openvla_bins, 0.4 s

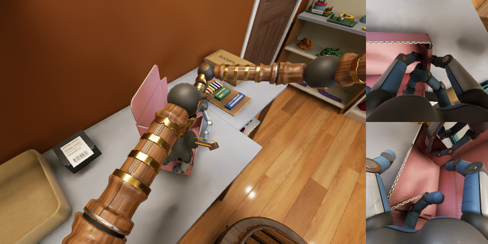R -4 31 707, -39 91 -17, -90 -33 29, 195, tips 0 -106 176, 72 0 179, -9 133 164, 26 0 113. L -35 149 593, -14 71 69, 57 63 -53, 22, tips 0 15 181, 24 -4 183, 4 -26 183, 26 0 113. Base. Camera 623, -1 -64 -77

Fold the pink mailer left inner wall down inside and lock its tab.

128 128 128 128 128 128 255 128 128 128 128 128 128 134 128 129 128 128 128 128 131 130 144 131 125 8 128 128 128 128 128 128 128 128 128 128 128 128 128 128 128
